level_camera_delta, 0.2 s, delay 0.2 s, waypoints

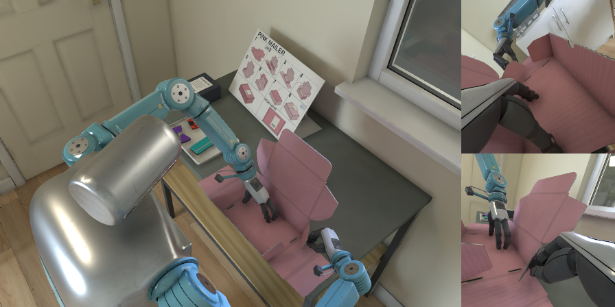R 243 1129 651, -46 81 38, 20 -32 93, 0, tips 15 46 123, 20 53 125, 4 49 125. L 86 1159 796, 2 100 -1, -73 2 68, 96, tips 15 10 123, 21 -103 125, 3 -110 124. Base. Camera 1173, 0 74 67, 100 0 0

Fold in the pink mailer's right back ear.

R468496514502495482501t504523489i499484493m501493496 L496512501500500501500t500499501i500500501m501506502 B500500500
